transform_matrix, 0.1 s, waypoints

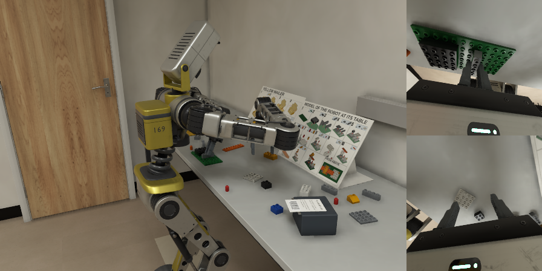R 370 -131 111, 0 0 -100, 93 -37 0, 72. L 232 149 36, -40 0 -92, 0 -100 1, 14. Base. Camera -376 -1285 644, 36 88 -32, 92 -39 -4
right matrix: 0.374 0.928 0.003 0.370 0.928 -0.374 0.005 -0.131 0.005 0.001 -1.000 0.111; gripper: 0.072
left matrix: 0.915 -0.005 -0.403 0.232 -0.007 -1.000 -0.004 0.149 -0.402 0.007 -0.915 0.036; gripper: 0.014
base: 0.000 0.000 0.000

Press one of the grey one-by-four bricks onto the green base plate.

right matrix: 0.380 0.925 0.003 0.370 0.925 -0.380 0.007 -0.131 0.008 0.000 -1.000 0.112
left matrix: 0.916 0.003 -0.401 0.232 0.004 -1.000 0.000 0.149 -0.401 -0.002 -0.916 0.039; gripper: 0.000
base: 0.000 0.000 0.001
